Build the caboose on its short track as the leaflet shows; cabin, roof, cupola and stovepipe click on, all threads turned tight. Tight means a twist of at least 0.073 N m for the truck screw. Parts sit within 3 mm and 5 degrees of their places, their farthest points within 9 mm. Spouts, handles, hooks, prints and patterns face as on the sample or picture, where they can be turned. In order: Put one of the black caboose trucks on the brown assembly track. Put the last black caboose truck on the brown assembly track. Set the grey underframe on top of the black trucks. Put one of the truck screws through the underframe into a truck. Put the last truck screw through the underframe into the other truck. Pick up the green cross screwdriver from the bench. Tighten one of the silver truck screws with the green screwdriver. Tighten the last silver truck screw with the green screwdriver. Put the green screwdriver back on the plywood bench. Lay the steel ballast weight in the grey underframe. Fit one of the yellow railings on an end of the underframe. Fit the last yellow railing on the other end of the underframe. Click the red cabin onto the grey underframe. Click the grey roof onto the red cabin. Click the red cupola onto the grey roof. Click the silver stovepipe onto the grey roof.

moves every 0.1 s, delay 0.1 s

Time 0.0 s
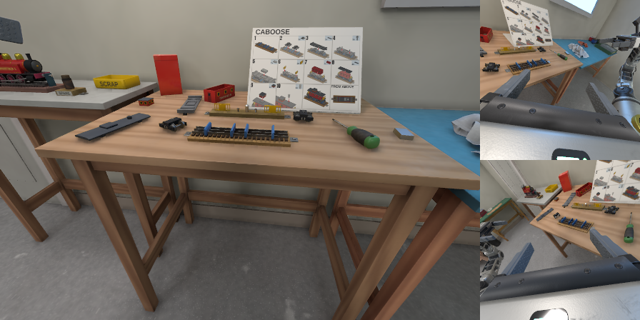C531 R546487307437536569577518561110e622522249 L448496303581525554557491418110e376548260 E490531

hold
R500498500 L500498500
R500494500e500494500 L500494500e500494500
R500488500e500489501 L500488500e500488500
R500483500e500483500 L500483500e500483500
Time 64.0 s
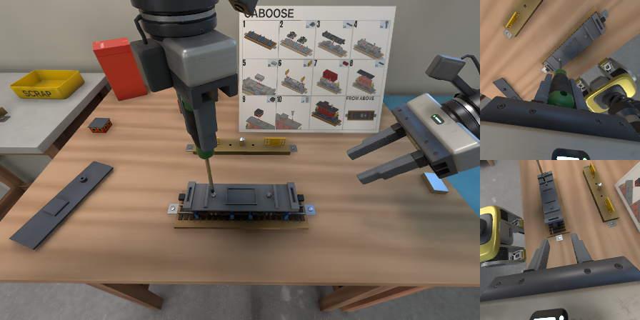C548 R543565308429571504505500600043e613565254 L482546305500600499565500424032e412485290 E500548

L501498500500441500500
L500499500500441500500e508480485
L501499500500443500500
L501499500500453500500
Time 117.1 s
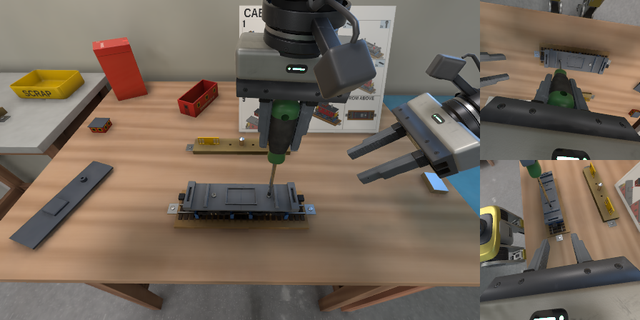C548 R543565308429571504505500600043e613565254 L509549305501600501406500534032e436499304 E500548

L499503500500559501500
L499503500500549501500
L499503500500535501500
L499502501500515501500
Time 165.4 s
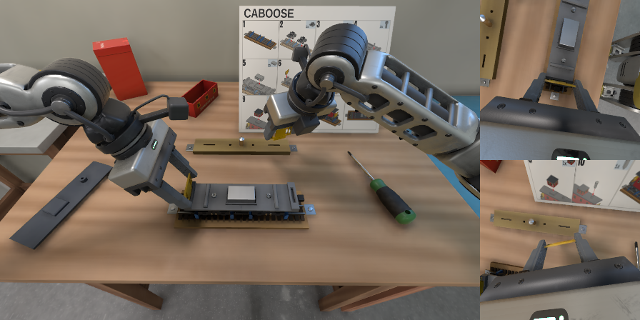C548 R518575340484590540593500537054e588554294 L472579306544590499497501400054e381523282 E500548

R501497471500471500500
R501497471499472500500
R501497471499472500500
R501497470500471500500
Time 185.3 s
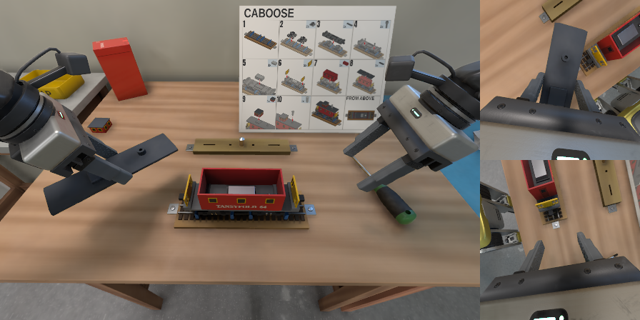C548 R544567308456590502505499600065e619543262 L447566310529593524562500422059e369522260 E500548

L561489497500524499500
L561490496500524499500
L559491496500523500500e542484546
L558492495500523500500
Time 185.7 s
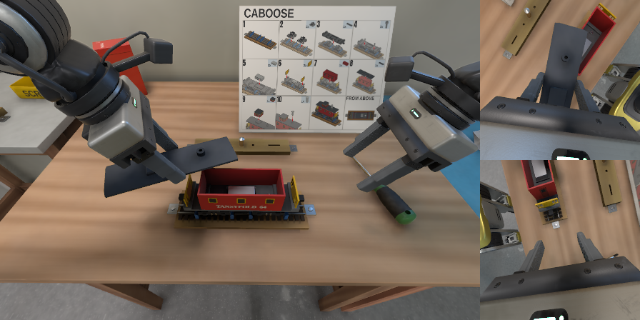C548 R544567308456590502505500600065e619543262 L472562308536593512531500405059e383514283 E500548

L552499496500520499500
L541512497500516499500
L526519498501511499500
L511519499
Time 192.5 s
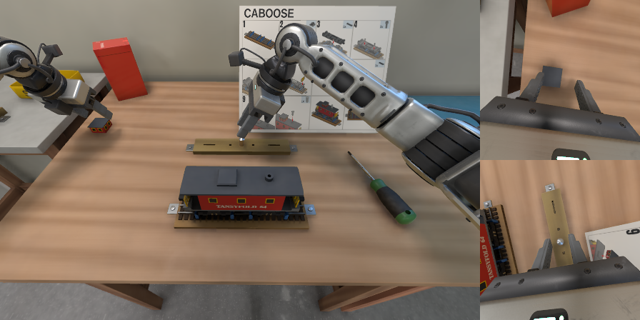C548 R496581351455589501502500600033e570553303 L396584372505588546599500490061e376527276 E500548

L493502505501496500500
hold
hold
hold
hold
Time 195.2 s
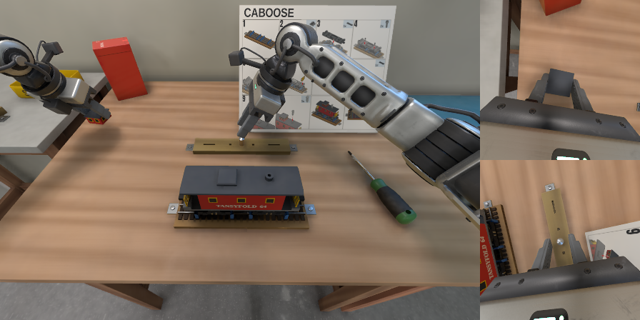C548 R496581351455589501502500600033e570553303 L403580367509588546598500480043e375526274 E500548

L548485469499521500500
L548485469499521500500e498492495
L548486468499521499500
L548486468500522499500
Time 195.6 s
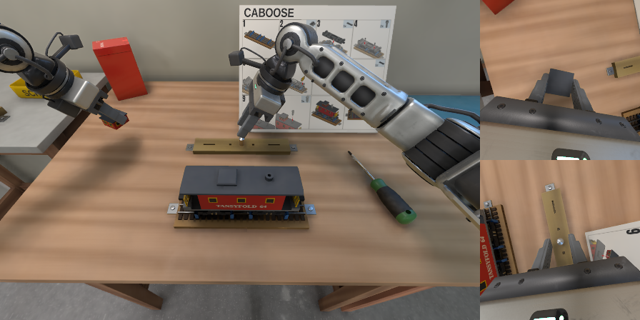C548 R496581351455589501502500600033e570553303 L423574354522588541587501451043e373524270 E500548

L548486468500522500500
L548485468500521500500
L547485468499521500500
L547486468499521499500
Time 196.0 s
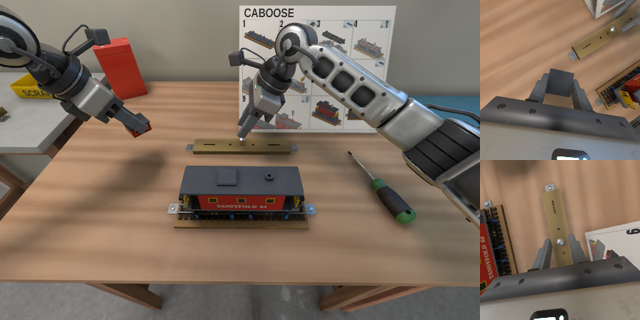C548 R496581351455589501502500600033e570553303 L445567338535588531565501424043e374521272 E500548

L547486468500521499500
L546485467500521500500e512488517
L546485467500521500500
L546485468499521500500
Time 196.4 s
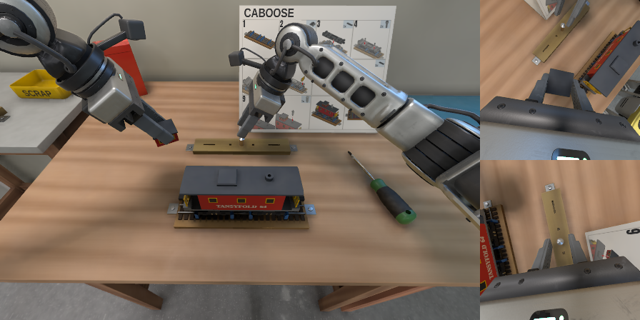C548 R496581351455590501502500600033e570553303 L465561324543588518539500408043e380517280 E500548

L545487468499521499500
L544489469500521499500
L539498472500518499500
L530511478500513500500e520498518
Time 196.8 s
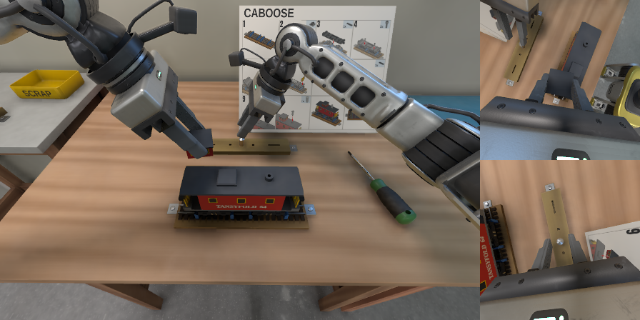C548 R496581351455590501502500600033e570553303 L482556312547588506512500401043e388514288 E500548

L518518487500508500500e514502512
L508517494
L501512498
hold
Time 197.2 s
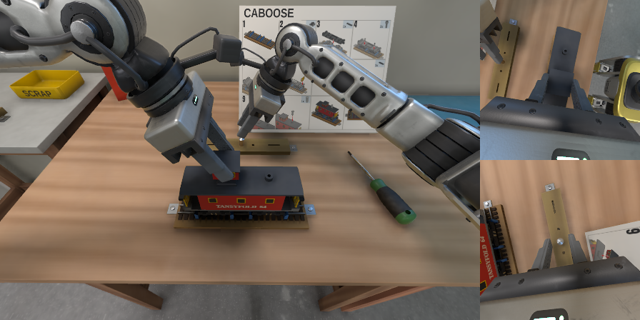C548 R496581351455589501502500600033e570553303 L491562306547588499499500400043e394515294 E500548

L500501501500500500500
hold
hold
hold
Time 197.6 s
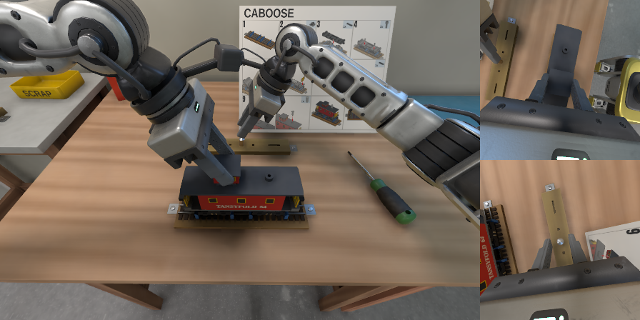C548 R496581351455589501502500600033e570553303 L491563306547588499499500400043e394516294 E500548

R499505499500500500496 L499502500
R499510498 L499505499
R499515498 L500506499
R499516499500499500496 L500505500
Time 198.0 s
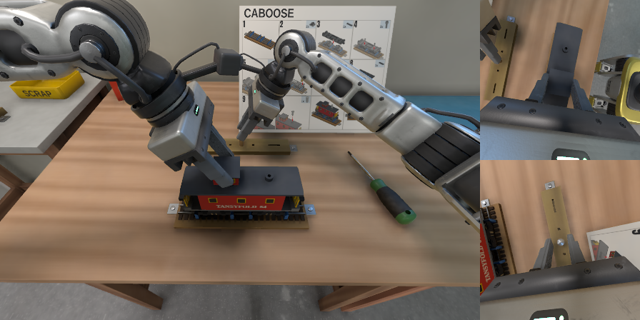C548 R495585351455589501502500600029e571554302 L491565305547588499499500400043e394516294 E500548

R500515500 L500505500
R500512500500500500500 L500504500
L500502500
R500502500
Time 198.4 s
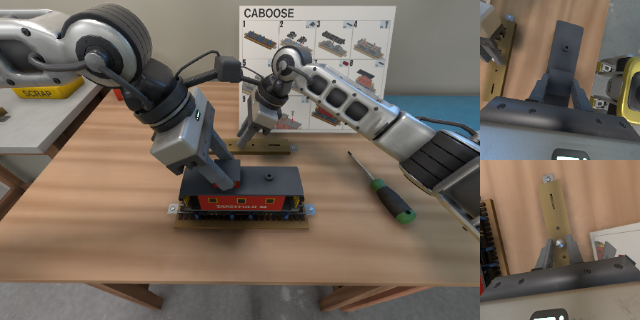C548 R495590351455590501501500600025e571557302 L491566306547588499499500400043e394517294 E500548

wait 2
L500505500500500500504
L499508500
L499510500
L500513501500500501500
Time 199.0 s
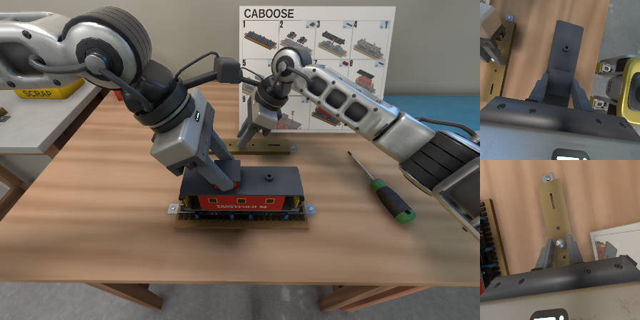C548 R495590351455590501502500600025e571557302 L491566306548588499499500400043e393518294 E500548

L500514500
hold
hold
R500501501500500500497 L499510500500500501507
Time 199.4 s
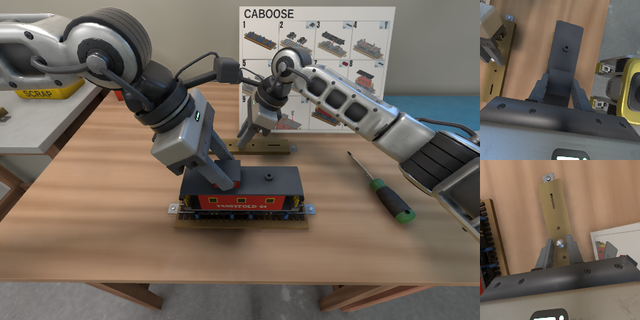C548 R495590351455590501502500600025e571557302 L491566306548588499499499400043e393518294 E500548

L500507500
R500500501500500500497 L500503500
L500500500500500500511
R501499500500500500497
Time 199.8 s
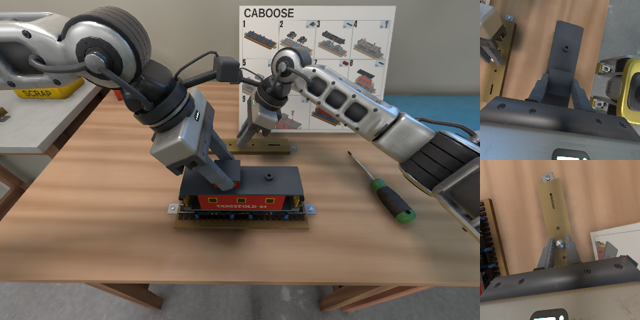C548 R495590351455590501501500600020e571557302 L491566305548588499499499400054e393518294 E500548

R500499500 L499498500500500500500
R500495500500500500497 L499496500
R500488499 L499492501
R501478495500500500497 L496486501
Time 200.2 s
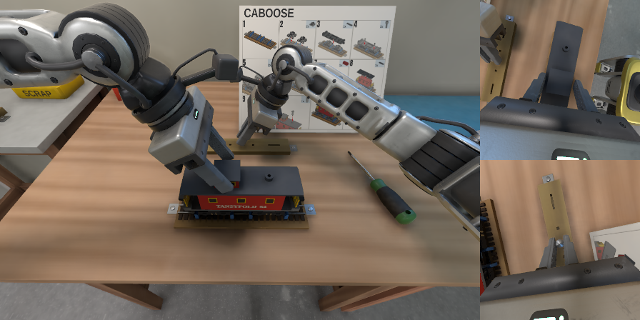C548 R495588351455590501502500600015e571556302 L491564305548588499499499400054e393517293 E500548

R503470488 L490481502
R506466475 L479482504500499499500
R509467464 L471487506500498499500
R511469458e520498493 L470492506501498499500e477502476
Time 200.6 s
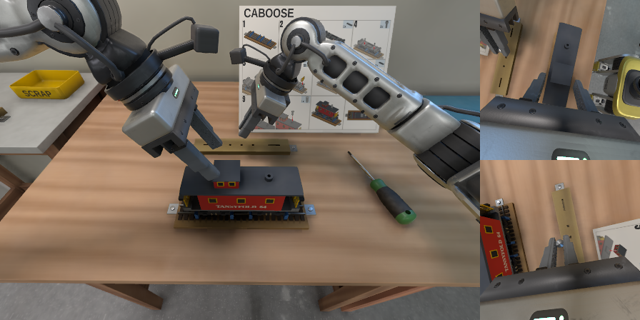C548 R498574341455589501502499600014e577552301 L482557307549587499500499400054e387517287 E500548

R511470456 L474496505e481502479
R511471455 L482498503500499499500e487503485
R511472455 L489499502
R511474455 L495500501
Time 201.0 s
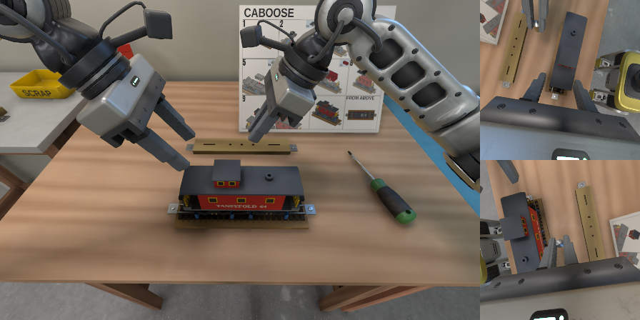C548 R502563325455589502502499600014e583551299 L475556309550586501502500400054e381517281 E500548

R511478457
R509492464
R507507472
R504514484
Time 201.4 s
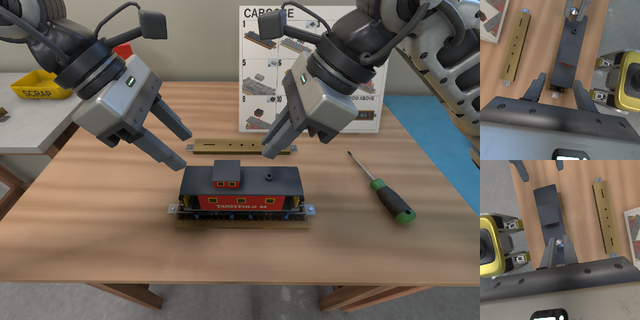C548 R506557308455589502502499600014e588548297 L474556309550586501502500400054e380518280 E500548

R501513495
R500508500
hold
hold
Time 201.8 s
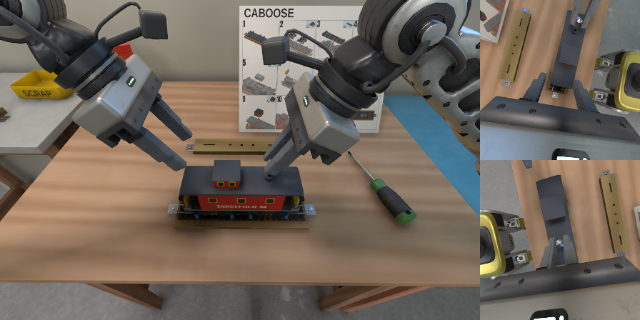C548 R507561305455589501502500600014e591551294 L474556309550586501502500400054e380518280 E500548

hold
R499503500
R498505499500500499500
R499506499
R500505500
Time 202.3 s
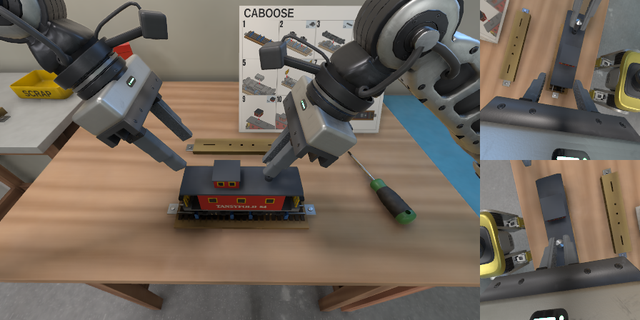C548 R506562305456590501502500600014e591551294 L474556309550587501502500400054e380518280 E500548

R500505500
R500504500
hold
R500502500
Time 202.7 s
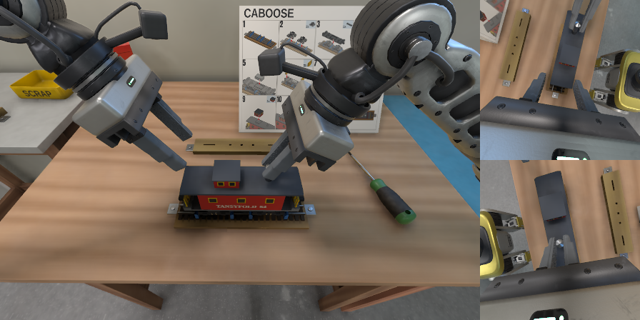C548 R506564305456590501502500600014e591552294 L474556309550587501502500400054e380518280 E500548

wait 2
R500503500500500500493
R500503500500500500493
R500505500500500500494
R500506500
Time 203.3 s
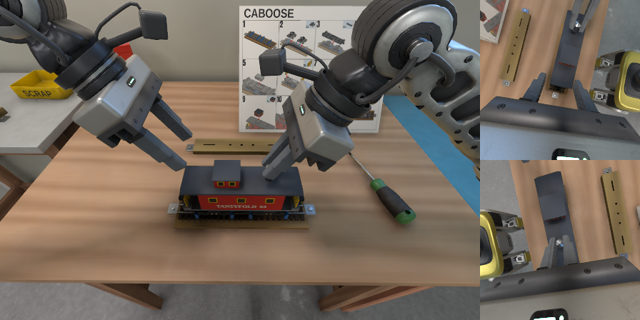C548 R506564305455589501502499600013e591552293 L474556309550587501502500400054e380518281 E500548

R500508500
R500510500
hold
hold
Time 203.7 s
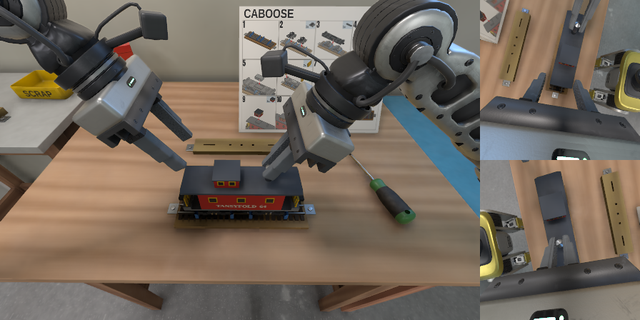C548 R506564306454589502502499600013e592553293 L474556309550587501502500400054e380518281 E500548

R499507501
R499505501500500500500
R500502500
R500501500500500500513
R500500500
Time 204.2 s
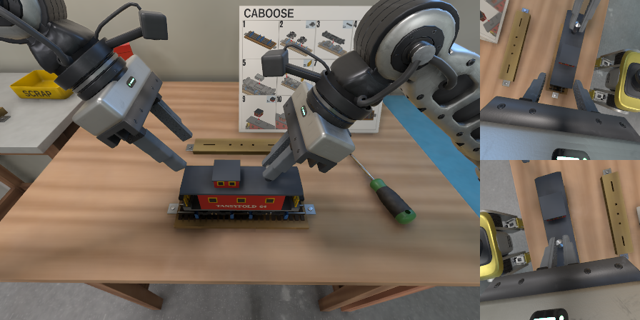C548 R506564305454589502502499600013e592553293 L474556309550587501502500400054e380518281 E500548

hold
L500500500
R500499500 L499501500
R500495500 L496502500500500501500
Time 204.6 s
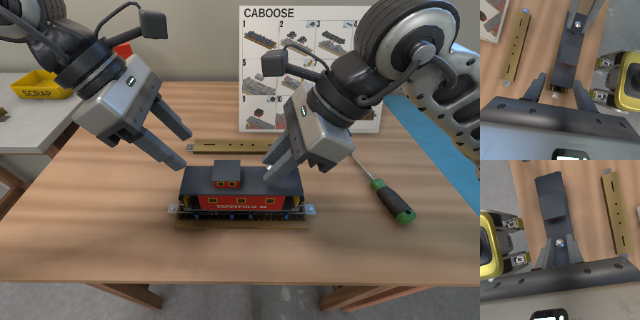C548 R506564305455589502502499600026e592553293 L474556309550586501502500400054e380518280 E500548

R502490500500500500507 L491504500
R511486501 L482508500500500501500
R523486502500501500520 L473511500500500502500
R537495503500501499500 L466514500500500503500
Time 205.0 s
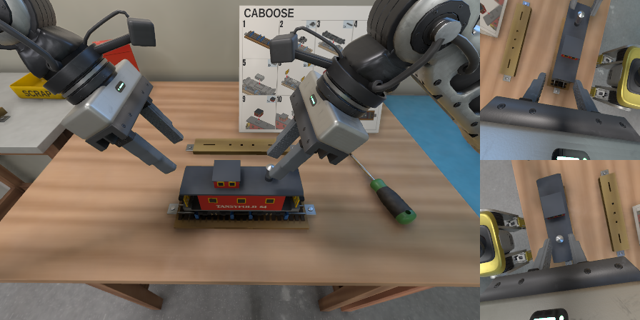C548 R509560305454589502502499600045e593551293 L468558309549587501502500400054e378519277 E500548

R547507503500501499512 L461517500500500503500
R550514504499501499500 L463516500500500503500
R549515504499501499509 L469513500500500503500
R544513504 L479509500
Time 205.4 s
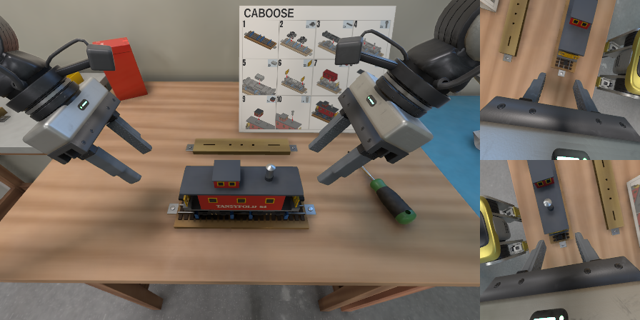C548 R531563307456590502504500600067e610549275 L451565309545589501502500400054e370524264 E500548

R537511503500501499503 L487506500500500502500
R526508502
R516505501 L498501501
R507503501
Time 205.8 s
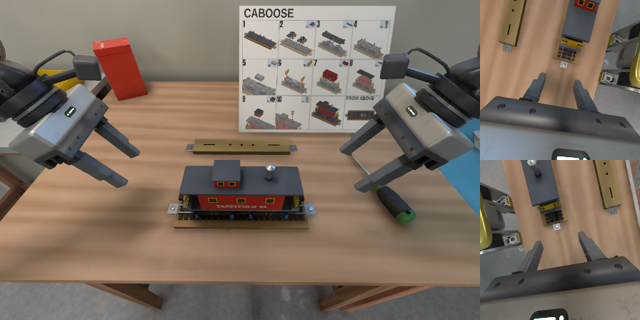C548 R543567308456590502505500600070e616547265 L448567309544590501502500400054e369525262 E500548

L500500500
R500500500
hold
hold
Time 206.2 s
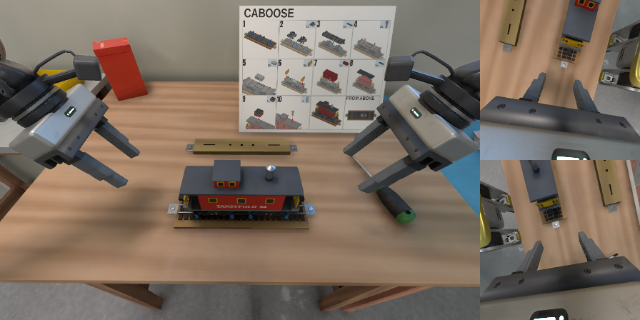C548 R544567308456590502505500600070e617546263 L448567309543590501502500400054e369525262 E500548

hold
hold
hold
hold
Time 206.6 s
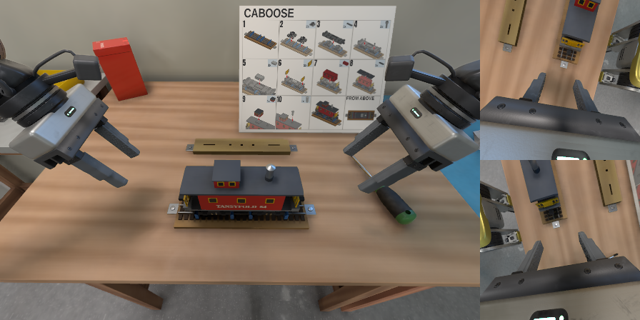C548 R544567308457590502505500600070e617546263 L448567309543590501502500400054e369525262 E500548

done
